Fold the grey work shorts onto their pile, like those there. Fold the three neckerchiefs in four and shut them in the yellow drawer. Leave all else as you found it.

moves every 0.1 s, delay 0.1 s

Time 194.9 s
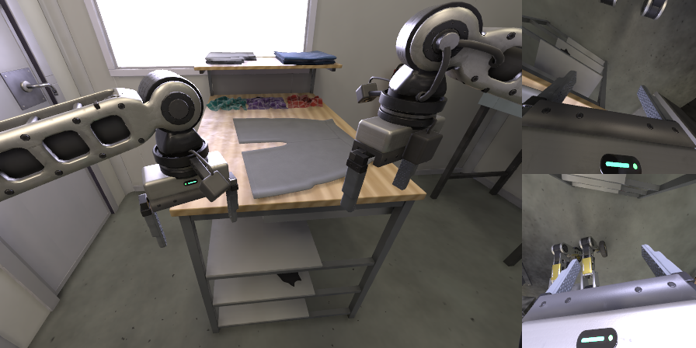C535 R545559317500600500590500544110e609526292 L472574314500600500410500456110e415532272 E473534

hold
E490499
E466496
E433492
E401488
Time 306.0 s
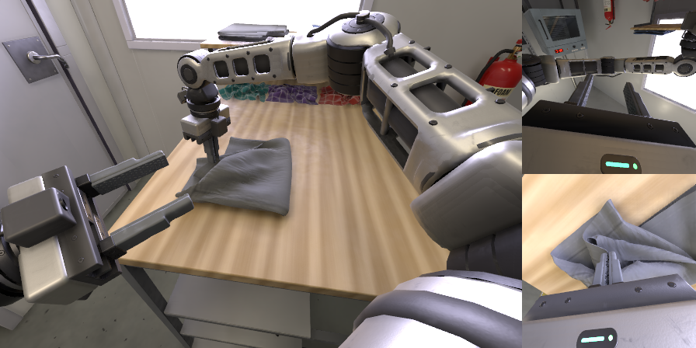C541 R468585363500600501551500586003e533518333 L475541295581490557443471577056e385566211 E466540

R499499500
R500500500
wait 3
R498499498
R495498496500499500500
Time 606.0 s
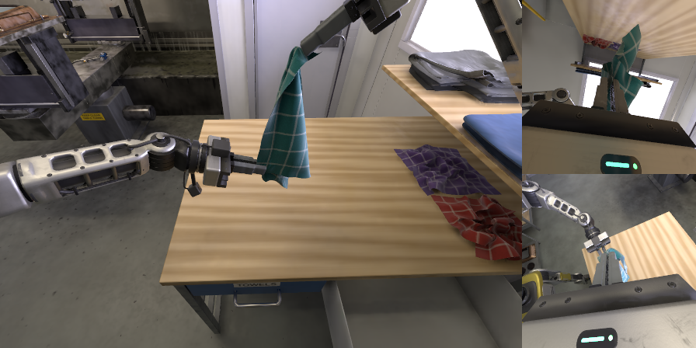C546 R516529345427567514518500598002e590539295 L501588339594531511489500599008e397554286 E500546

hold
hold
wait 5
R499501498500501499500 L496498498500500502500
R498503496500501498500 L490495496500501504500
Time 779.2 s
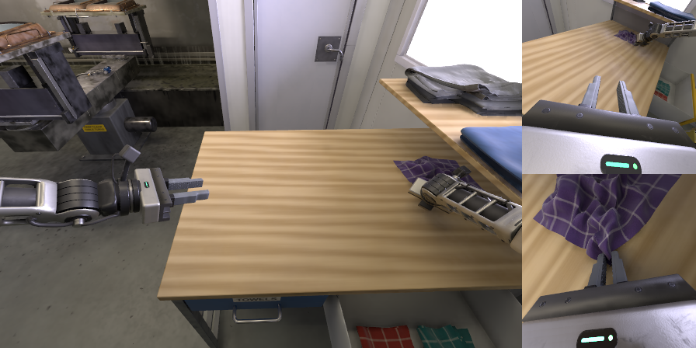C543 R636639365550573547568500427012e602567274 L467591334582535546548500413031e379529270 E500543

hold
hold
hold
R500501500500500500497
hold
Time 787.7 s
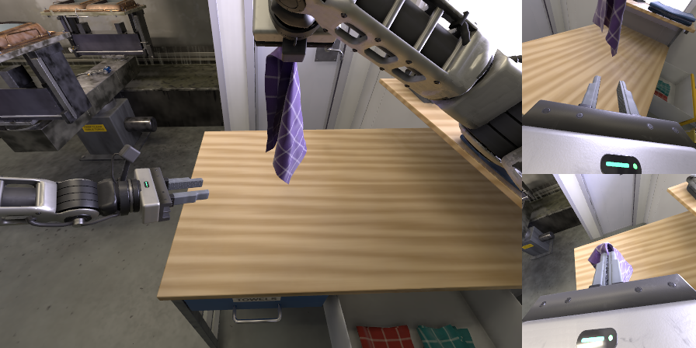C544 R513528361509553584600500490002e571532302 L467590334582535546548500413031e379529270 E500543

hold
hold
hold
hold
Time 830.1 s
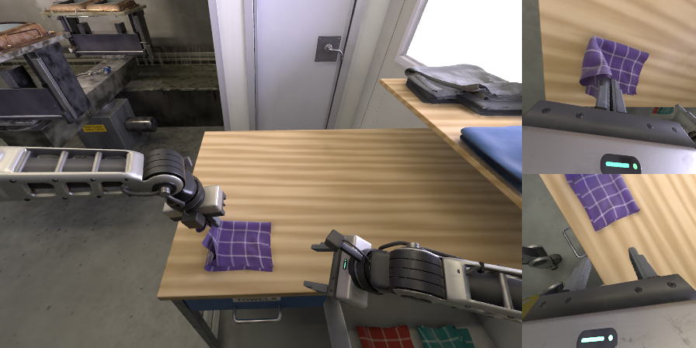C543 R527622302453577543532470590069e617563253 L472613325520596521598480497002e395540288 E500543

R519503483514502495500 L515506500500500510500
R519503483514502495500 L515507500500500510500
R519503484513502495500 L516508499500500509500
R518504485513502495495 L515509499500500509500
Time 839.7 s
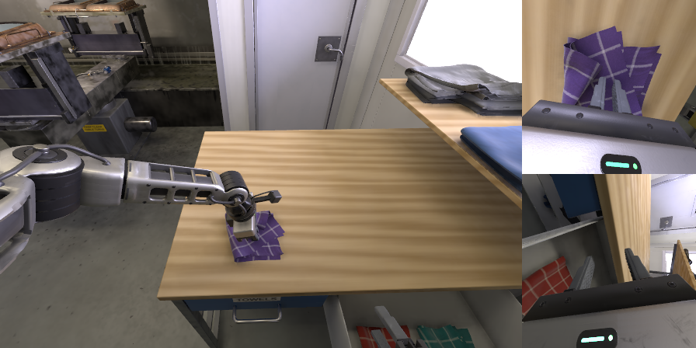C544 R561639281495545589498411545056e619567227 L495639333521597509503508400013e426552301 E500543

hold
L500501502500501500507
L500500505501501500516
L500500505
L500501505501501500509
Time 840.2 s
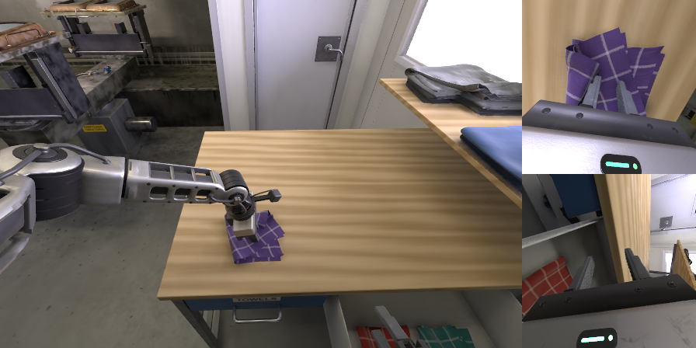C543 R561639281495545589498411545056e619567227 L495639334521597509502509400029e426552301 E500543

L500501506
L500501506501501500508
L500501506502501500500
L500501505502500500509
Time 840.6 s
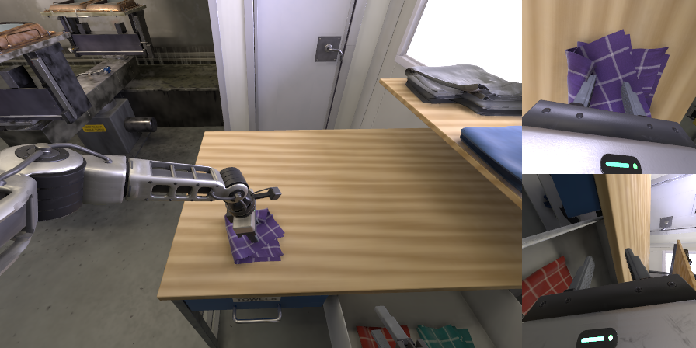C543 R561639281495545589498411545056e619567227 L495639336521597509501509400046e426552301 E500543

L500501506502500501500
L500502505501501501508
L500502506
L500502505500501500507
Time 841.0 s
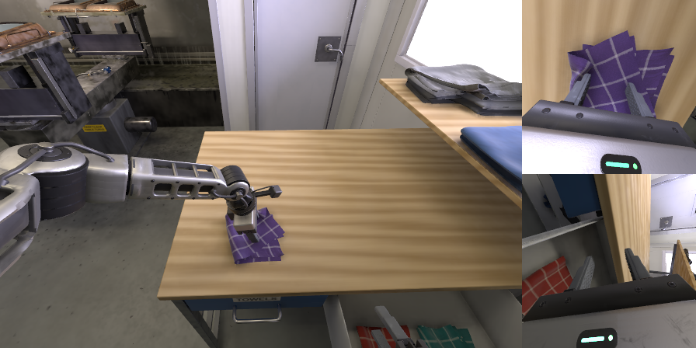C543 R561639281495545589498411545056e619567227 L495638338521597511500511401064e427552301 E500543

L500502506
L500503505499500500508
L499502505499500500500
L499503505499501500507
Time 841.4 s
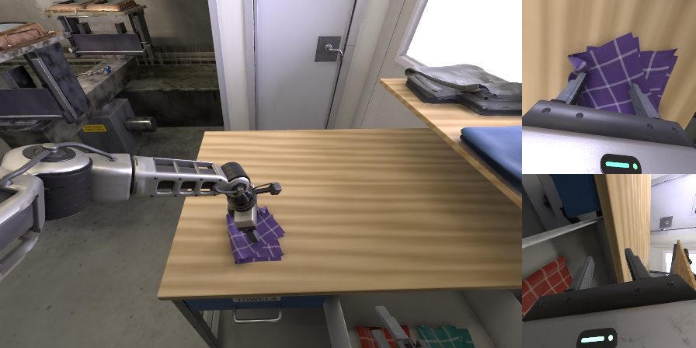C543 R561639281495545589498411545056e619567227 L495638340521597509499510400079e429553301 E500543

L500502506
L500502505499500500508
L500502505499500500500
L500503505499501500507
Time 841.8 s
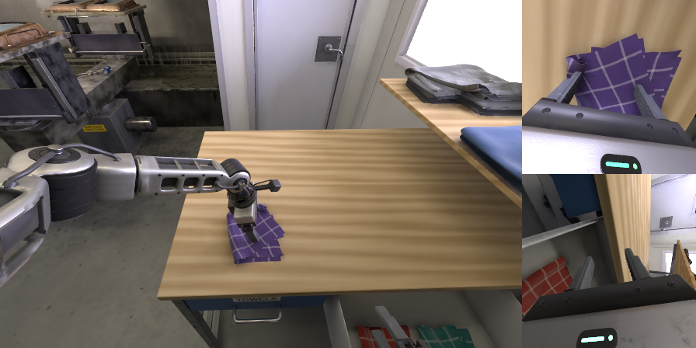C543 R561639281495545589498411545056e619567227 L495639342521597507499507400094e430553301 E500543

L500502505
L500502505500500500507
L500502505499500500500
L500502505
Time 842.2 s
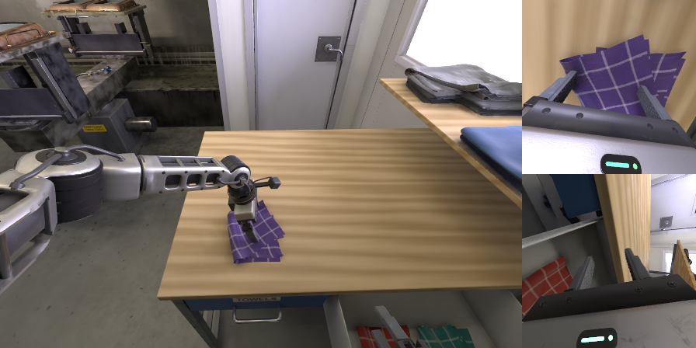C543 R561639281495545589498411545056e619567227 L495639344521598505498505400109e432554301 E500543

hold
hold
hold
L501496501501500500497
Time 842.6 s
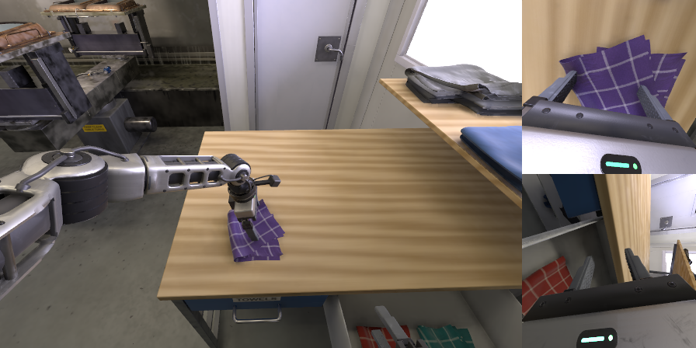C543 R561639281495545589498411545056e619567227 L495639345521598504498504400109e433555301 E500543

L502490501501500500490
L504487501500499501500
L508489500500497501489
L516494499499495501500
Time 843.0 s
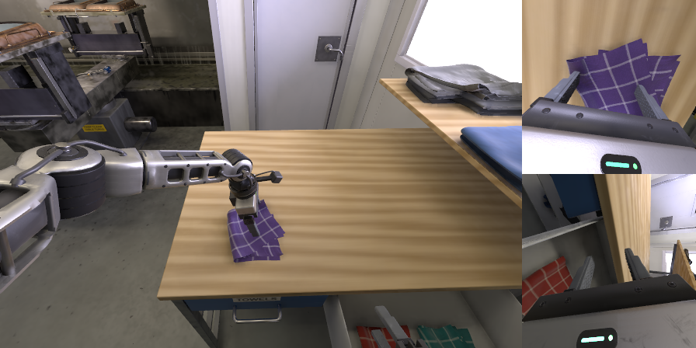C543 R561639281495545589498411545056e619567227 L496635345520598504499504400088e433553302 E500543

L522498499498493501488
L527500499498491501500
L529500498499491501488
L525500498499491501500
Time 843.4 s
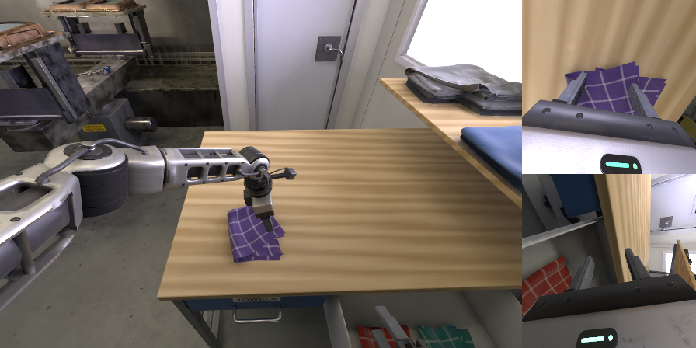C544 R561639281495545589498411545056e619567227 L506634344519598504510502401065e441552302 E500543

L518501499499492501497
L509507500499494501500
L503513500499496501500
L499516500499498500500
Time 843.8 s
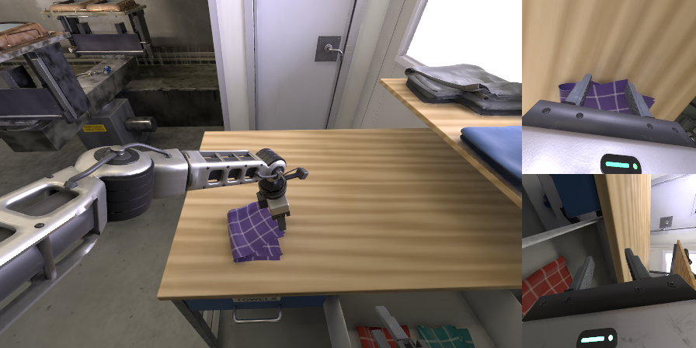C543 R561639281495545589498411545056e619567227 L513636344517599504520501402061e450554302 E500543

L499514501500499500500
L499509501500499500500
L499504500500500500497
L499504500500500500508
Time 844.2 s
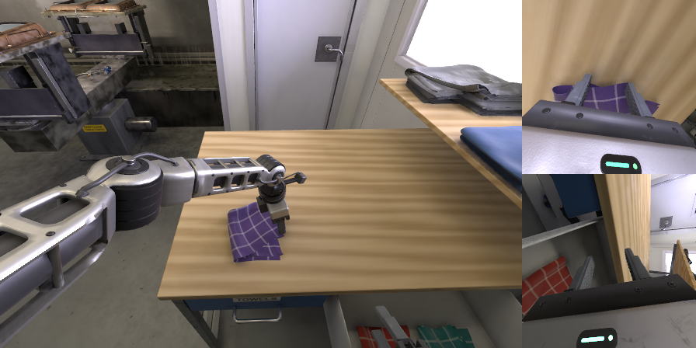C543 R561639281495545589497411545056e619567227 L512640345517599503522500402060e452557301 E500543

hold
hold
hold
L499504499501501500506
L500504498501501500511
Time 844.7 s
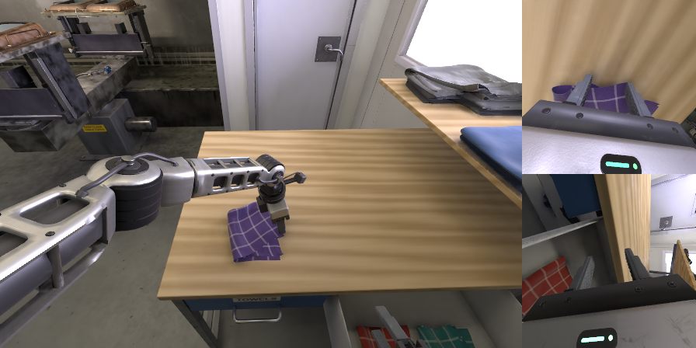C543 R561639281495545589498411545056e619567227 L512640344517599503522499402065e452557300 E500543

L500504496
L500504495500501501506
L499504495
L499504495501501500506
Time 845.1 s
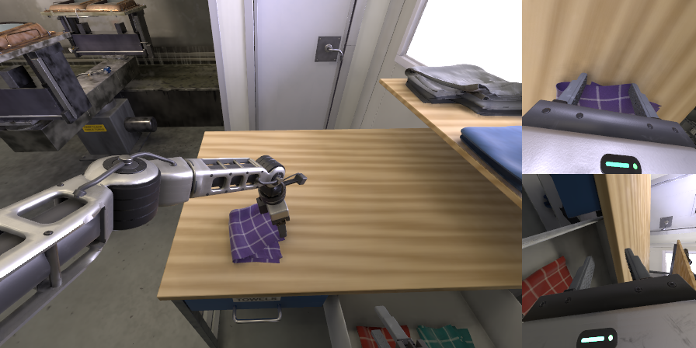C543 R561639281495545589498411545056e619567227 L513640343517599503521499402075e451557301 E500543

L499504496501501500500
L499504496501501501507
L500504496501502501500
L500504496501502501506
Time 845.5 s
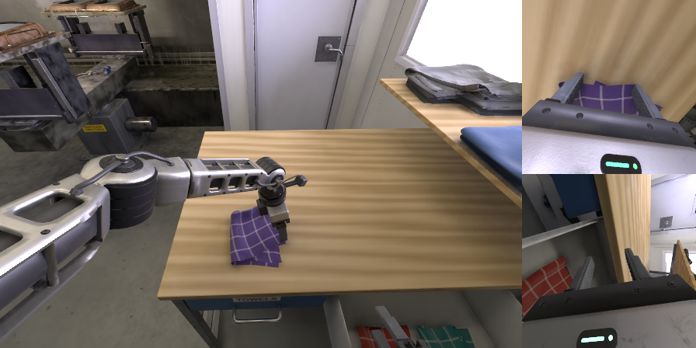C543 R561639281495545589498411545056e619567227 L513640342517598503520500402087e450556301 E500543

L499504496
L499504495500501500506
L500504495
L500504496501501500506
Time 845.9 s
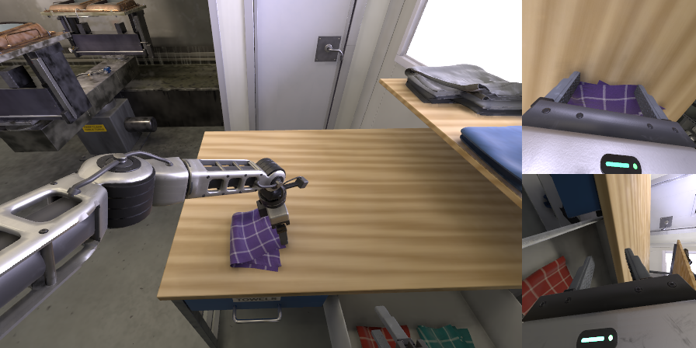C543 R561639281495545589498411545056e619567227 L513640340517598503518499402098e449556301 E500543

L500504496501501501500
L499504496501502501506
L499504495
L499504496
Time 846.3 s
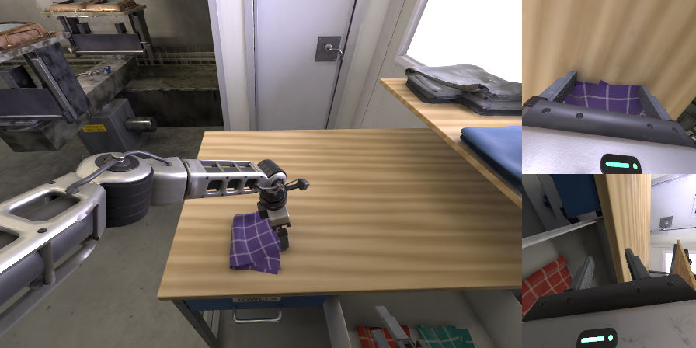C543 R561639281495545589498411545056e619567227 L513640339517598503517500401109e449556301 E500543

hold
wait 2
L500497499501501500497
L501489499501500500490
L502480501
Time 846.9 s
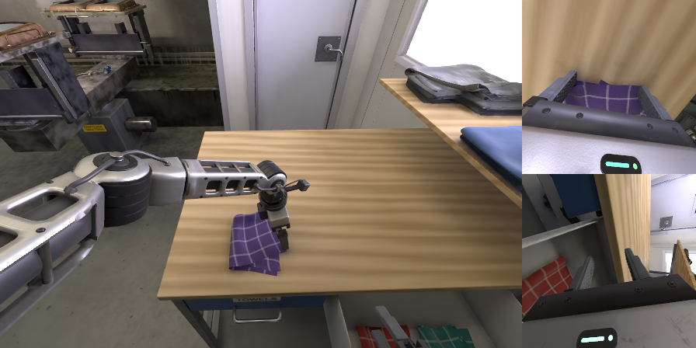C543 R561639281495545589498411545056e619567227 L513639338517598502516500401107e448556301 E500543

L502476502501498500494
L501482501500492500500
L499490500500486499494
L496495498501483499500
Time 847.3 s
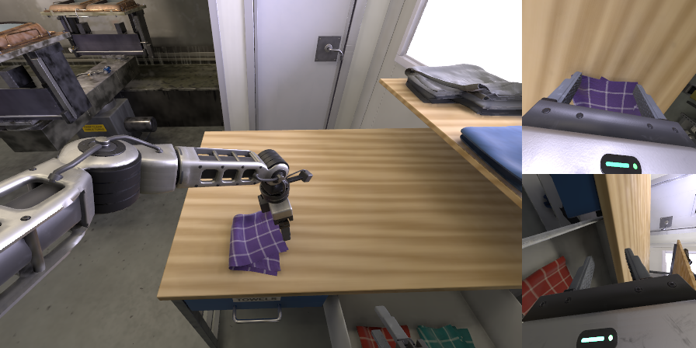C543 R561639281495545589498411545056e619567227 L514631338517598504521501402093e446551303 E500543

L494496497501482499493
L493496496501482499500
L492497495501482499493
L491498494501482499500e489491501
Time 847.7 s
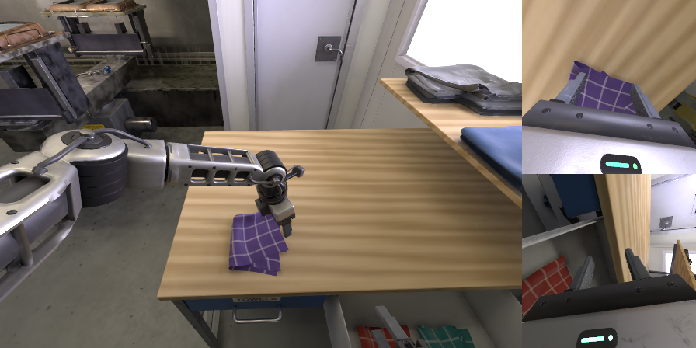C544 R561639281495545589498411545056e619567227 L511629337517598510546501411080e441548304 E500543

L490498494500482499494
L490499494500482499500
L490499494501482499493
L490499495501482499500
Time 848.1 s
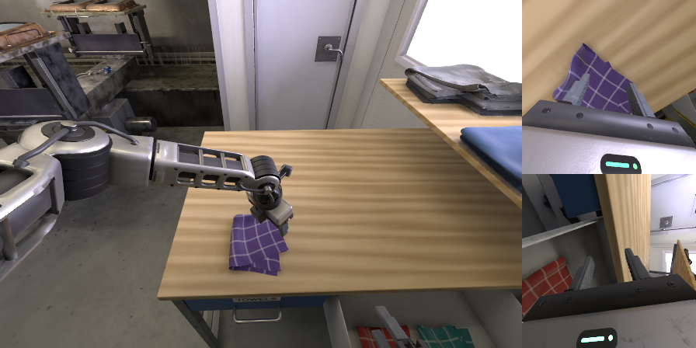C544 R561639281495545589497411545056e619567227 L507628335515598515568501426067e437545304 E500543

L490500496500482499495
L490501496500482499500
L490502497501482499495
L490504497501482500500
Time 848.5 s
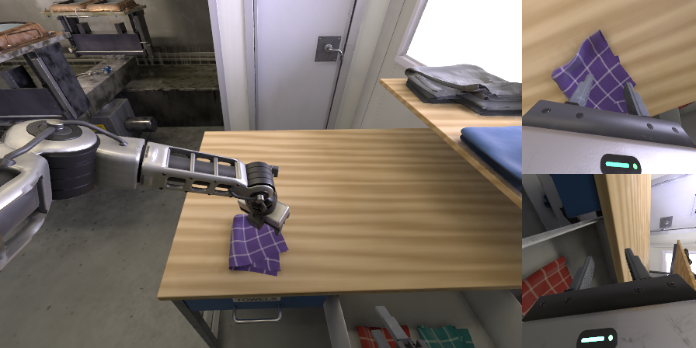C544 R561639281495545589498411545056e619567227 L503628333512597520585500447055e433545304 E500543

L490506497501482500495
L490507497501482500500
L489508498501482499497
L490508498501484499500
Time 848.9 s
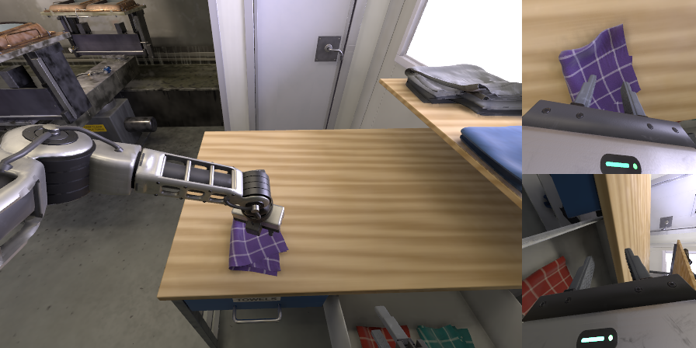C544 R561639281495545589498411545056e619567227 L499630332506597524596501471045e431547303 E500543

L491508498501486500500
L494506498501489500500
L496504499501493500500e501500500
L498502500500496500500
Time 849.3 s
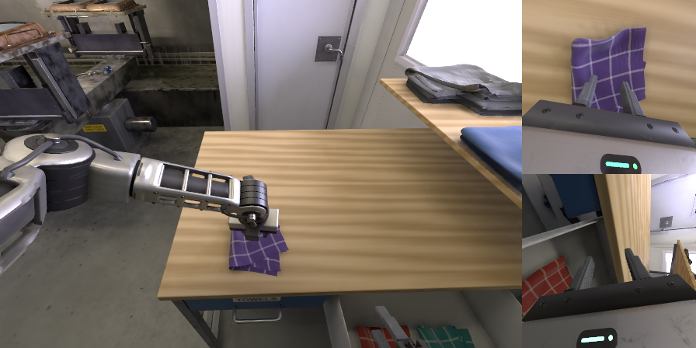C544 R561639281495545589498411545056e619567227 L495634331502597526600500492042e430549302 E500543

L499501500500499500497
hold
hold
hold
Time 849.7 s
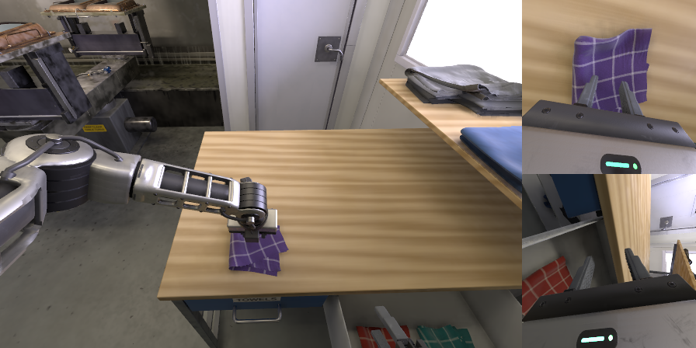C544 R561639281495545589498411545056e619568227 L494634331501596527600500495039e430549302 E500543

hold
L500505500
L500510500
L501513499499500500500
L501512499
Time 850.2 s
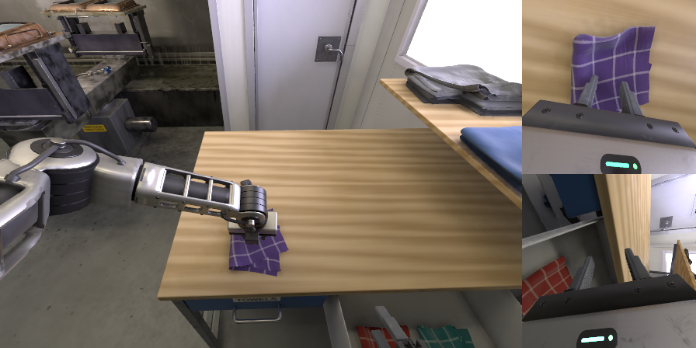C544 R561639281495545589498411545056e619568227 L494637331501596526600500495039e431551302 E500543

L500508500
hold
hold
hold
L502500500501501500500
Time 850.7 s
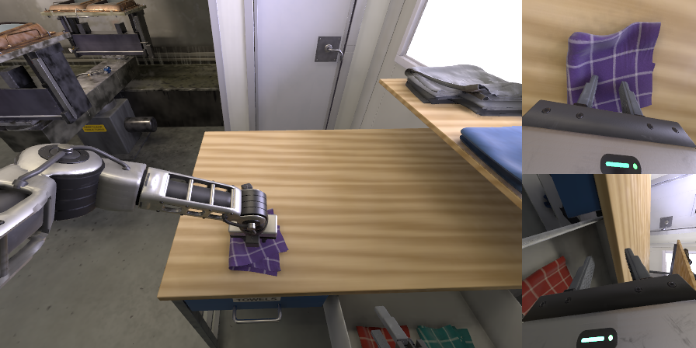C543 R561639281495545589498411545056e619568227 L495640331501597526600500495039e432553302 E500543

L506500500501504500500
L510500501501507500500
L513500501501509499500
L517500501502511499500
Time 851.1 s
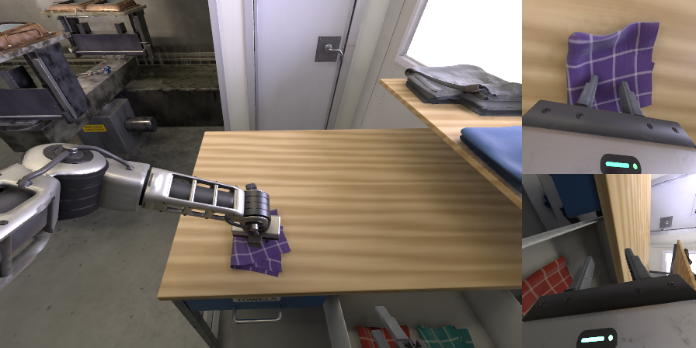C544 R561639281495545589498411545056e619568227 L497640331503596527599500488039e433553302 E500543

L519501500502513499500
L520500500502513499500
L520500500502513499500
L519501500503513499500
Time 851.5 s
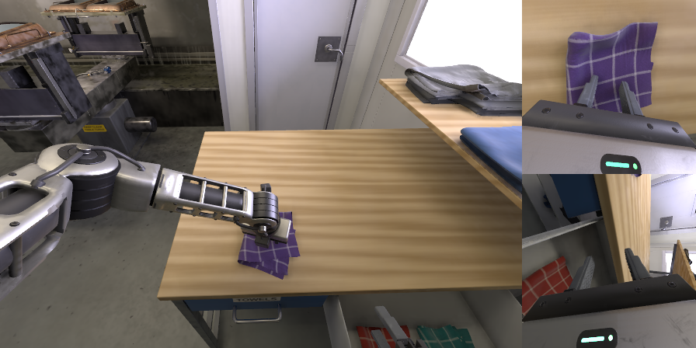C543 R561639281495545589498411545056e619568227 L505640331510595528595499470039e437553302 E500543

L519500500503514499500
L519500500502514499500
L520501500502513499500
L520501499502513499500e513497501
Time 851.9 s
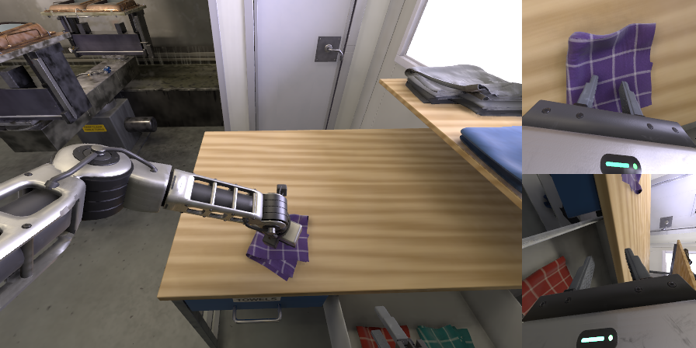C544 R561639281495545589498411545056e619568227 L514639331517594529587500451039e441553302 E500543

L520500498502513498500e512498501
L520500499502513498500
L520501498502513498500
L519501497502513498500
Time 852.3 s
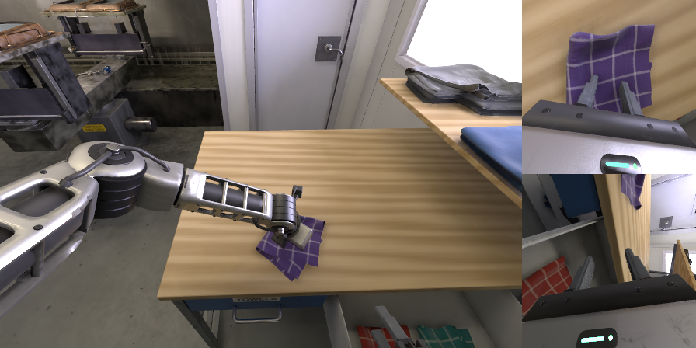C544 R561639281495545589498411545056e619567227 L522639330524593528576500435039e446553302 E500543

L519500497502513498500
L520501497501513498500
L521501497501513497500
L521500496502514497500
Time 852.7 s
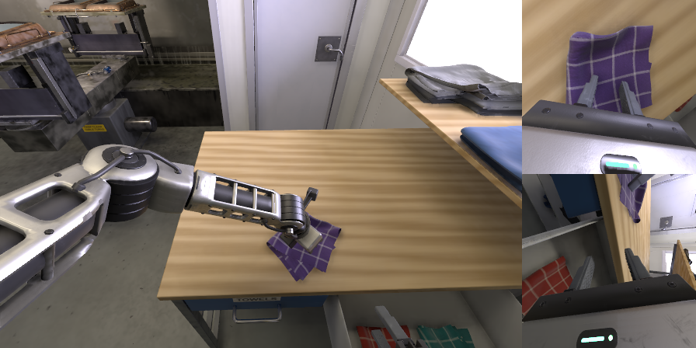C543 R561639281495545589497411545056e619567227 L530639329532591525562499422039e450554302 E500543

L521501495502514498500
L521501495502513498500
L522501494501513498500
L523501493501513497500
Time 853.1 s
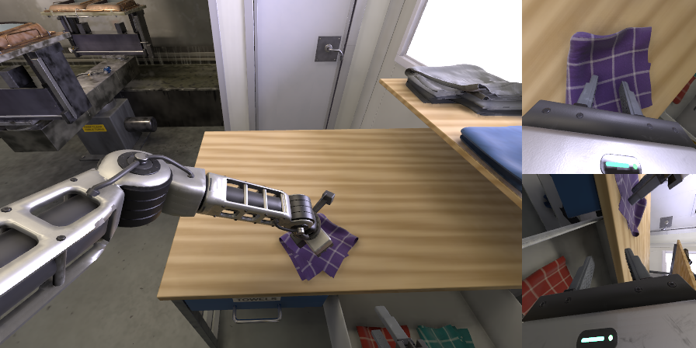C543 R561639281495545589497411545056e619567227 L539639327540589520545500411039e455555301 E500543

L524501492501513497500
L524501490500513497500
L525501487500513497500
L526501486501513497500
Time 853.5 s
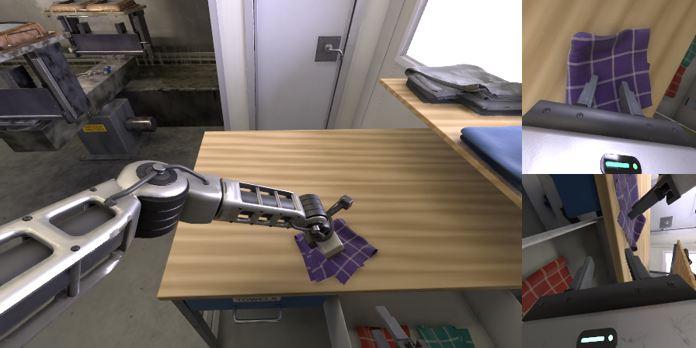C543 R561639281495545589497411545056e619567227 L549639323547588513527499404039e461558298 E500543

L525501485501513498500
L524501485500512498500
L521501486500511498500
L516501489500508498500
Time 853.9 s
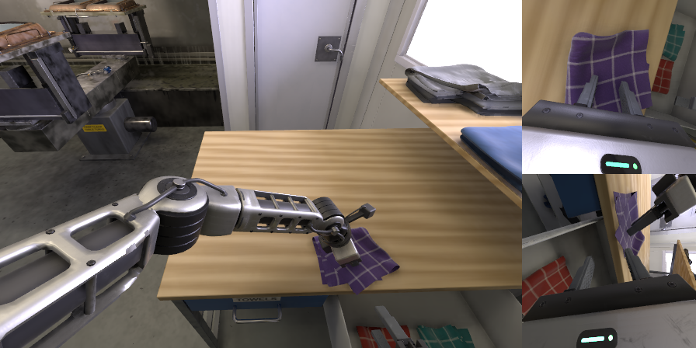C543 R561639281495545589498411545056e619567227 L560639317551586505509500400039e468561294 E500543

L511501493500505499500
hold
L501501499500501500500
L500501500
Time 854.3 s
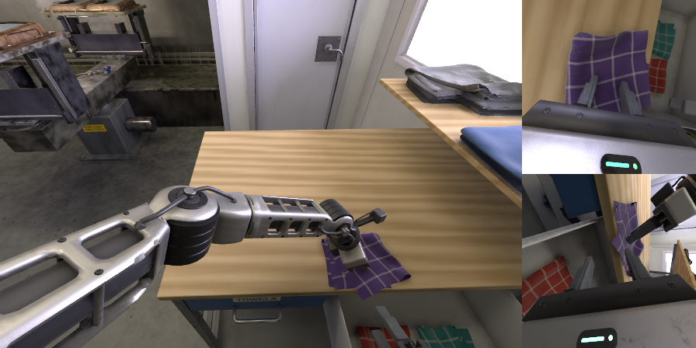C543 R561639281495545589498411545056e619567227 L564639314553585501503500400039e472563292 E500543

hold
R500500501
R500500504
R499501507500500500497 L499501499
R497501511 L500501498
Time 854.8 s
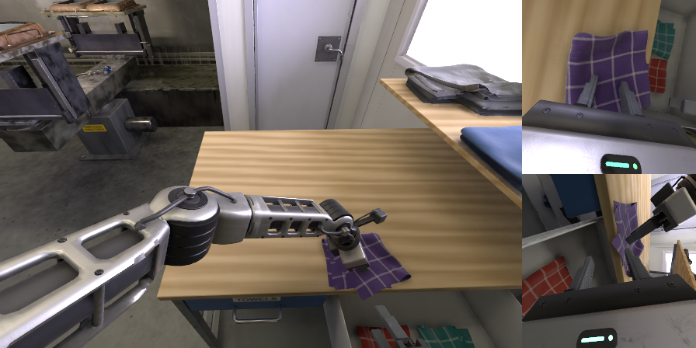C543 R561639281495545589497411545056e619567227 L564639314553585501502500400039e472563292 E500543

R497502515
R498502517 L499501499
R499503517500500500497
R499503516
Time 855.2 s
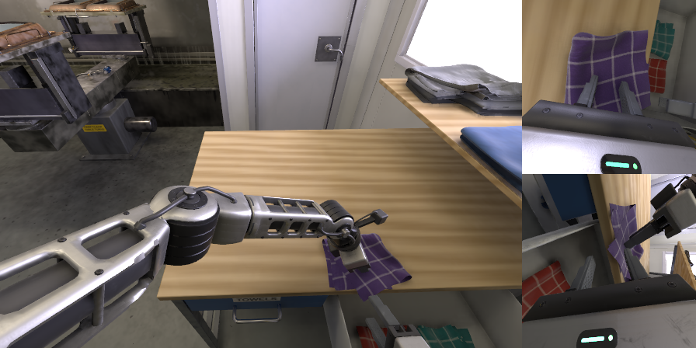C544 R560639287495545589498411545053e618569229 L564639314553585501502500400039e472563292 E500543

R500503516500500500497
R499502517
R499501518500500500484
R500500510
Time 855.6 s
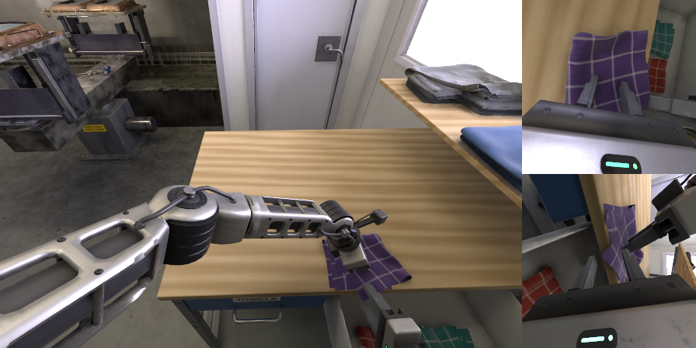C543 R560641294495545589498411545047e617571231 L564639314553585501502500400039e472563292 E500543

R501498502
hold
hold
hold
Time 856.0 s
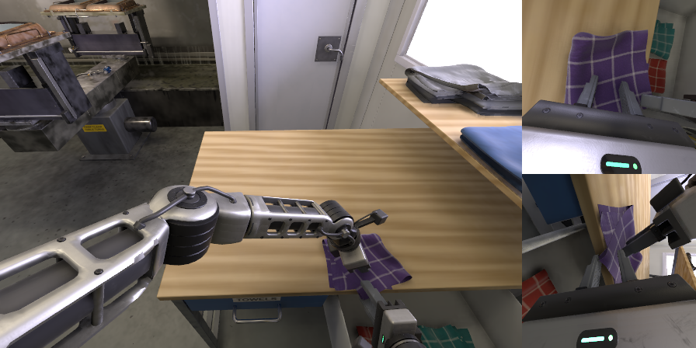C543 R559640297495545589497411545031e617571232 L564639314553585501502500400039e472563292 E500543

R500500499500500500485 L499497500
R499500498500500500477 L497492501
R499500497 L494485503500498500500
R500500498500500500495 L491481505500497500500
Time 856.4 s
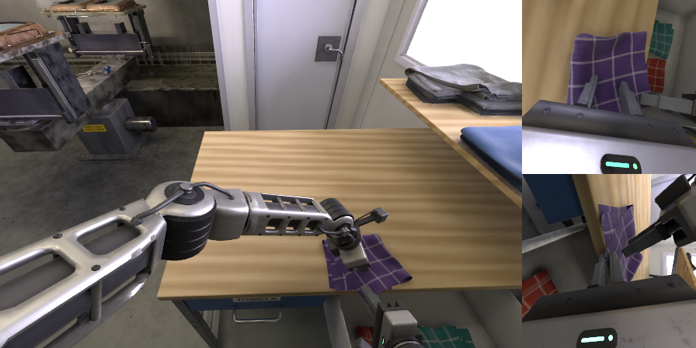C544 R559640296495545589497411545006e617571231 L563636314553585501502500400039e471562293 E500543

R500501498 L487479507500496500500
L483478509500495500500
R500503497 L480479511500494499500
L478481511500494499500e475480512
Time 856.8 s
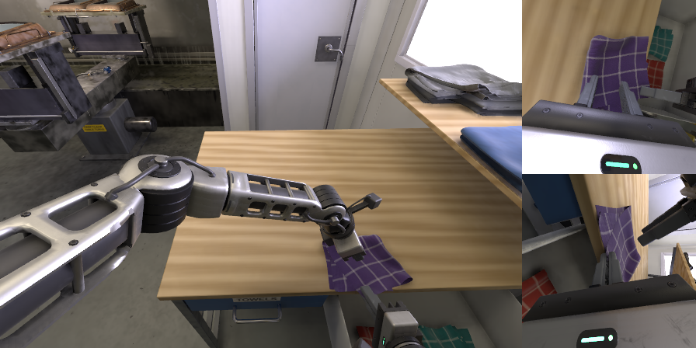C543 R559639296495544590497410544003e617571231 L557627317553585505509501400039e464555298 E500543

L477483511500493499500
L476484511500493499500
L476485512500494498500
L476485512500494498500
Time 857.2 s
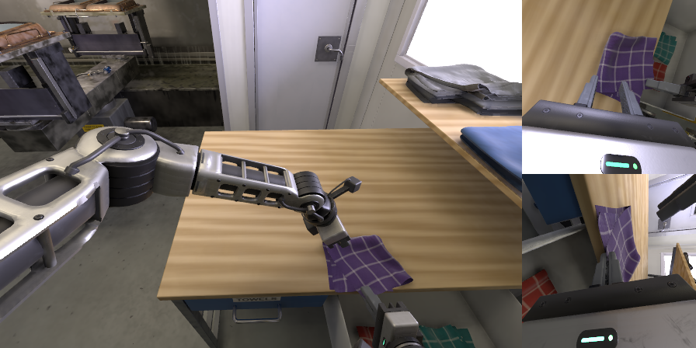C543 R559639296495544590497410544003e617571231 L547620322554584511519501402039e453547303 E500543

L478487510500495498500
L480490509500495499500
L485494507500496499500
L490496505
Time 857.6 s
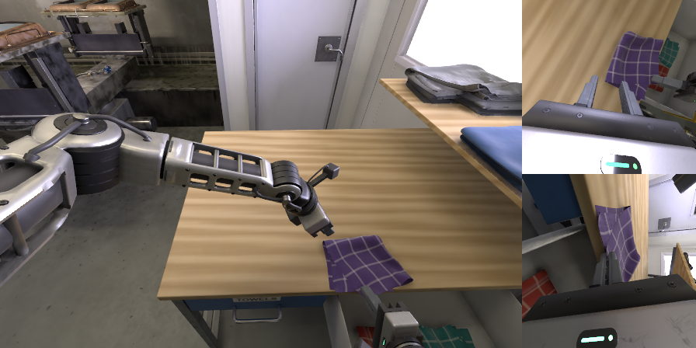C543 R559639296495544590497410544003e617571231 L538615326555582515527500404039e443543305 E500543

L495498503500499500500
L498499501
hold
hold
R500501499
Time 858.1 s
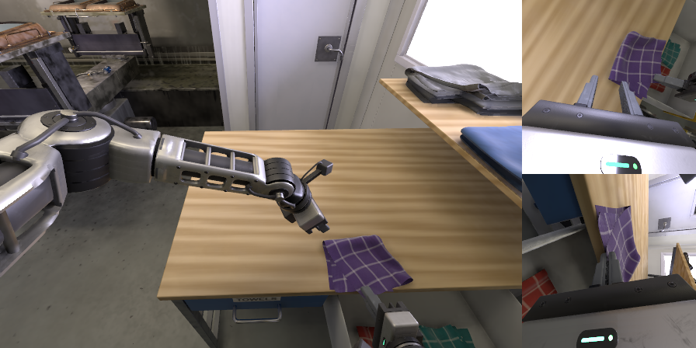C543 R559639296495544590497410544003e617571231 L536614327555582516528500404039e440542305 E500543

R500497499497501500500
R500493500496501500500
R500488503497501500500
R500484505497501500500
